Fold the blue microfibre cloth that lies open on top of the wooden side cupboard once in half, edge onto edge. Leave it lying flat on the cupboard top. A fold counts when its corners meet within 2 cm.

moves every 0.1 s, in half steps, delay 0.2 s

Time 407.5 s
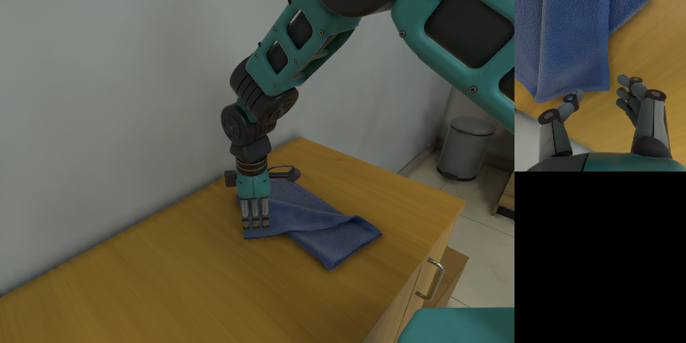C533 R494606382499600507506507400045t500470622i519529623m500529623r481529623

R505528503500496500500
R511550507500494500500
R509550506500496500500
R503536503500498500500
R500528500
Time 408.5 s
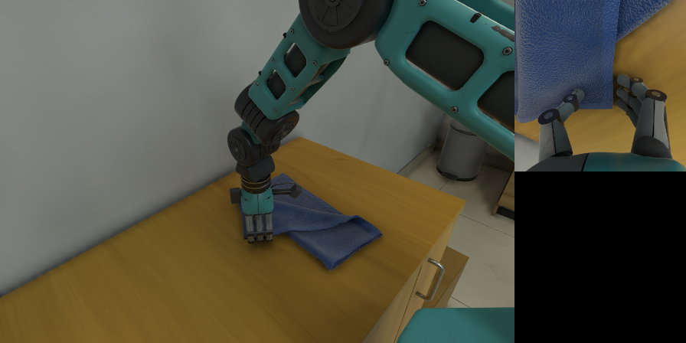C533 R496617383499600506509506401044t500470622i519529623m500529623r481529623

R499506504t500504499i500497500m500497500r500497500
R500504508t500505499i500495500m500495500r500495500
R499504512t500505500
R501502513t500505500m500495500
R501502511i500495500m500496500r500495500
R504502509t500504500m500496500
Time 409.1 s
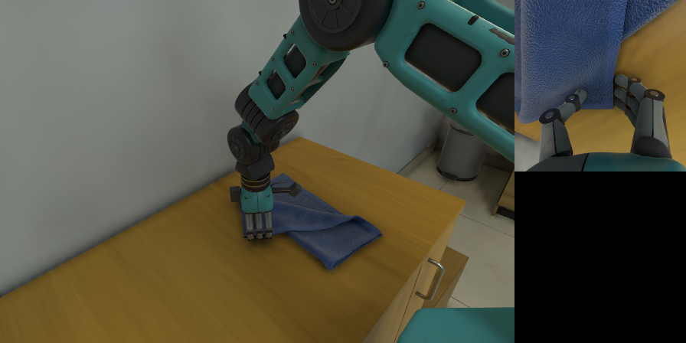C533 R496617385499600506509506401036t500474621i519526623m500525623r481526623

R504502509t500504500i500496500m500496500r500496500
R504502507t500504500i500496500m500496500r500496500
R506502508t500504500i500496500m500496500r500496500
R507502506t500504500i500496500m500496500r500496500
R507502506t500504500i500496500m500496500r500496500
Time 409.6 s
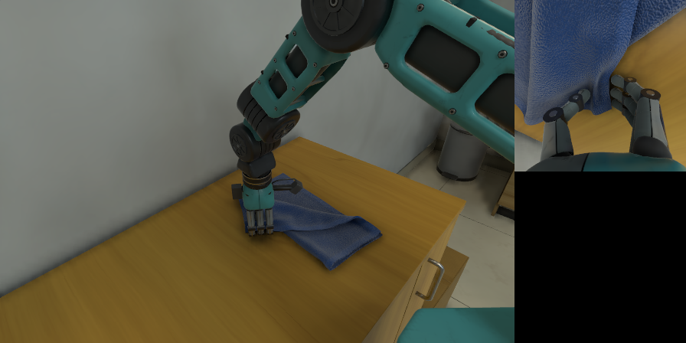C533 R497617387499600507509507401025t500479621i519520623m500520623r481521623

R507502504t500504500i500496500m500496500r500496500
R507502504t500504500i500496500m500496500r500496500
R507502504t500504500i500496500m500496500r500496500
R508502502t500504500i500496500m500496500r500496500
R506498502t500504500i500496500m500496500r500496500
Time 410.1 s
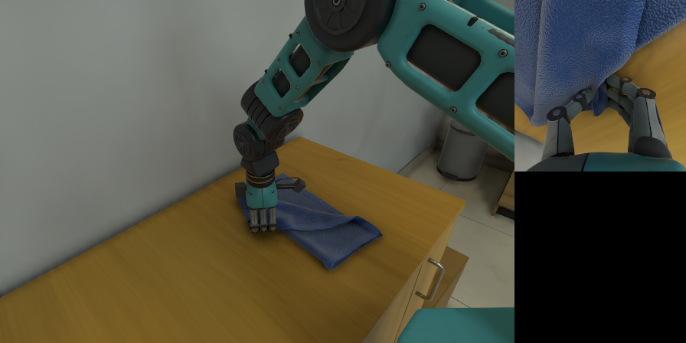C533 R498617388499600507509507401015t500484621i519515623m500515623r481516623

R503486505i500496500m500496500r500496500
R504472509500502500500t500504500i500496500m500496500r500496500
R504462516498514501500t500504500i500496500m500495500r500496500
R506460518496526501500t500504500i500496500m500495500r500496500
R507462520493532502500t500505500i500496500m500495500r500496500
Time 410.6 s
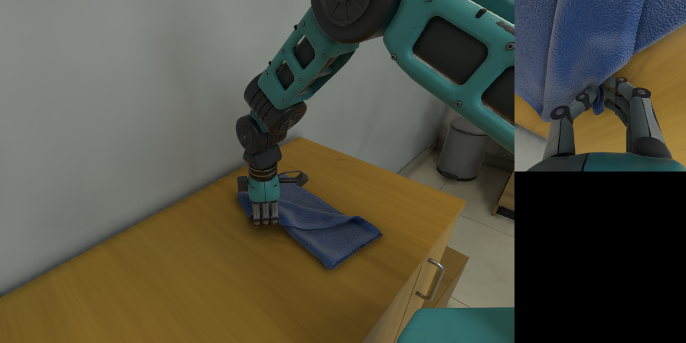C533 R500613389499600507507507401008t500488621i519511623m500511623r481511623

R508464523493534502500t500505500i500496500m500494499r500496500
R512468526493536502500t500506500i500495500m500493499r500496500
R513472528493536502500t500506499i500495500m500492499r500495500
R514476533493534502500t500502499i500495500m500492499r500495500
R515480537493534502500i500495500m500496498r500495500
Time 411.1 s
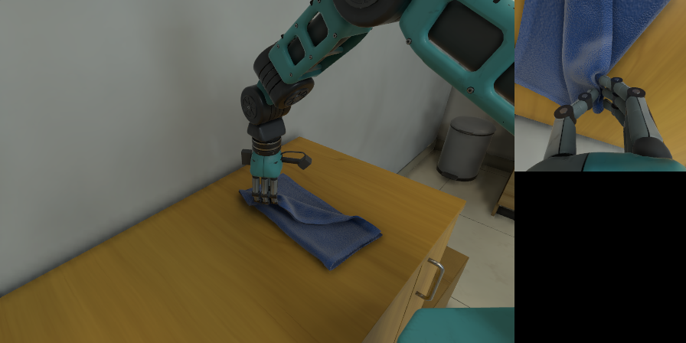C533 R502603396498600501473500404004t500490623i519505623m500509625r481506623

R513486538493536502500i500495500r500494500
R508492539495536503500t500507497i500499499m500493497r500498499
R501496542495534503500t500512495i500498498m500491496r500497497
R497502543493534502500t500515493i500497497m500488496r500496496
R493508542493534502500t500515493
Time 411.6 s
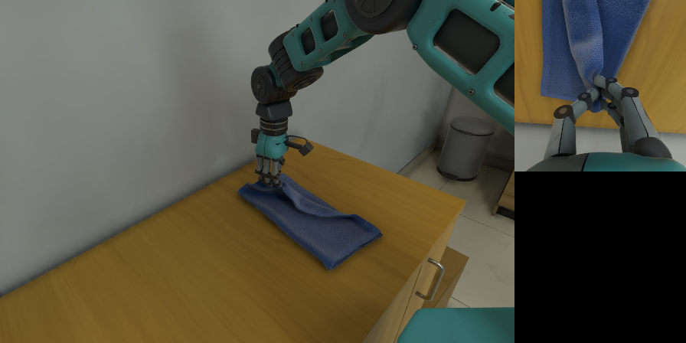C533 R505600407495600496444494418002t500490623i519500622m500507625r481502623

R492510539495532503500
R493506525498520501500t500513494
Rr500497499
hold
hold
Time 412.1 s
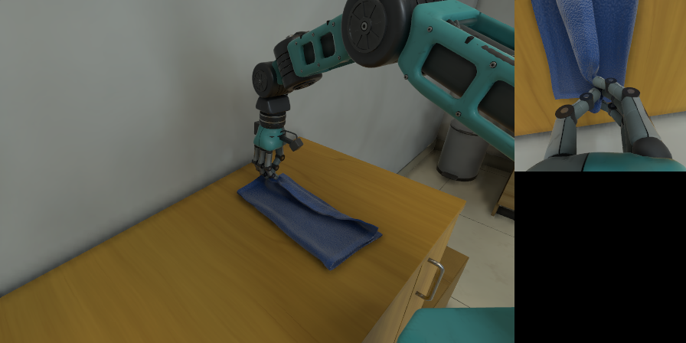C533 R503601415493599493427490432001t500492622i519498621m500508625r481501622

hold
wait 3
R507512514499504504500
R513524528500508506500
R515530531500508506500
R511528528502506507500
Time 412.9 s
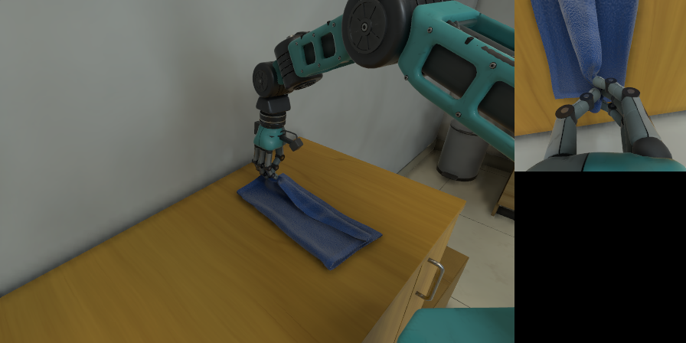C533 R504603417491599493426488434001t500493622i519498621m500508625r481501622

R512530524502506507500
R509530521500506506500
R508528517500506506500
R505528512501506504500
R502516507501504502500
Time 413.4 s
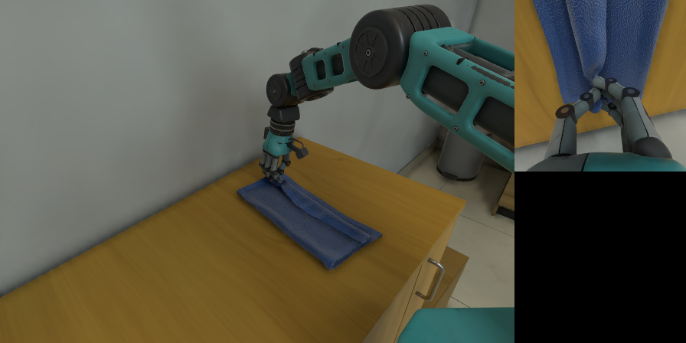C533 R507611423485599494423484438001t500493622i519498621m500509626r481501622

hold
hold
hold
hold
hold
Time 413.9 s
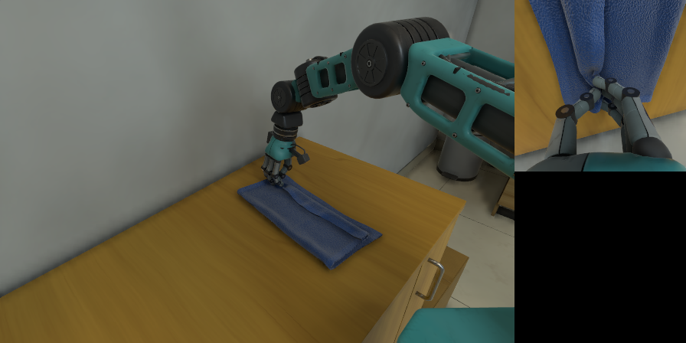C533 R507613425483598496422484440001t500493622i519498621m500509626r481501622

R501500502504500491500t500511495m500488495
R501498502509500482500t500502498i500508502m500497497r500505501
R500496500512500476500t500487500i500522503m500511498r500519502
R500496500512502476500t500477500i500527502m500516498r500527501
R499494496512502476500t500475500i500521501m500520498r500525500
R500494492511502476500t500483500i500516500m500515499
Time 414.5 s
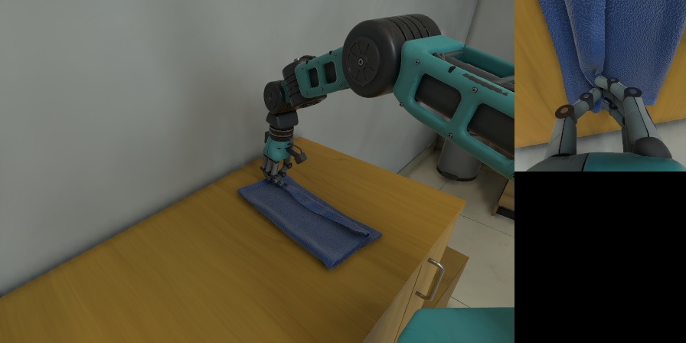C533 R508613425493600501421496439004t500492621i519504622m500510625r481505623

R500496485511500476500m500508500r500507500
R501500482510500478500t500497500m500503500r500502500
R503502480507500487500
R509504480
R513504483
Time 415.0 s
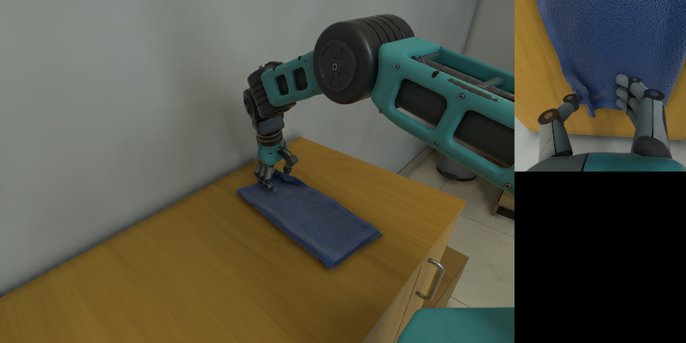C533 R509612422516598512422520441045t500469622i519529623m500529623r481529623

R513506489
R516504500
R521502508
R524500512
R525500517
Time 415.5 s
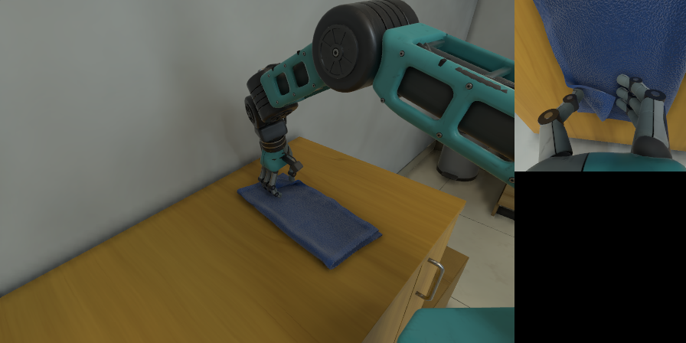C533 R512613419516598513422521441045t500469622i519529623m500529623r481529623

R524500519
R526500519
R526498519
R526496519
R522490518
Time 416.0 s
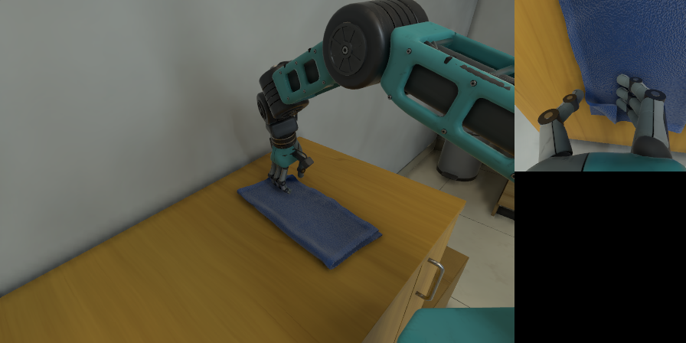C533 R519613424516598513422520441045t500469622i519529623m500529623r481529623

R519484515
R515472512
R512460509498500501500
R511448507497500503500
R510440501497500505500
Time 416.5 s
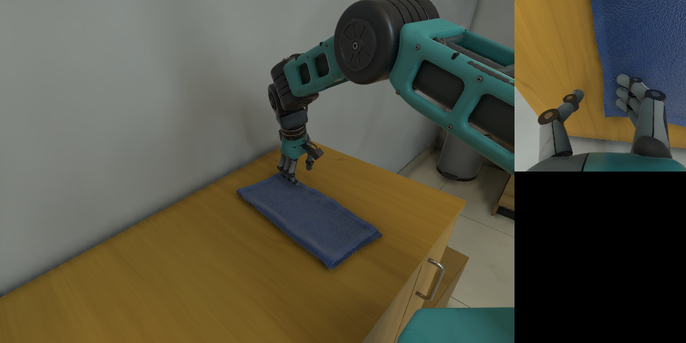C533 R525608428516598512422520441045t500469622i519529623m500529623r481529623

R506438485497500505500
R500438469497500505500
R493440457497500505500
R489442447495500505500
R487448441495500503500
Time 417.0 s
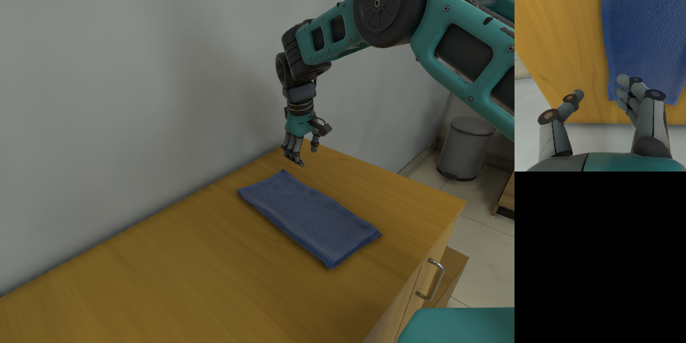C533 R526592424511599510421515440045t500469622i519529623m500529623r481529623

R487452441497500503500
R491470463497500503500
R497490487
hold
hold
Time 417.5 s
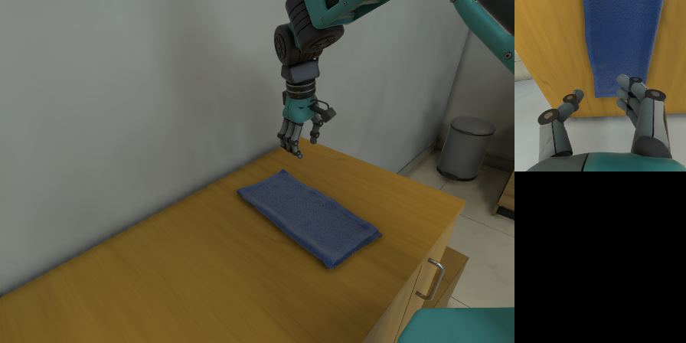C533 R523581412508599507421511440045t500469622i519529623m500529623r481529623

hold
hold
hold
hold
hold
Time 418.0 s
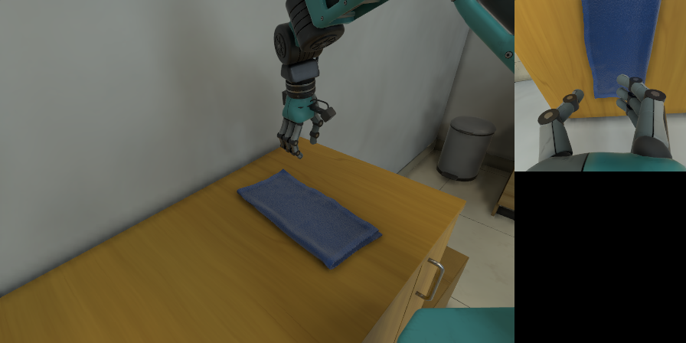C533 R523581412508599506421510440045t500469622i519529623m500529623r481529623

hold
hold
hold
hold
hold
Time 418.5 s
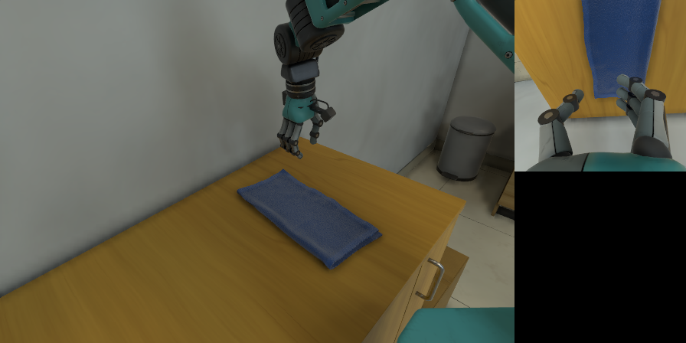C533 R523581412508599506421510440045t500469622i519529623m500529623r481529623

done
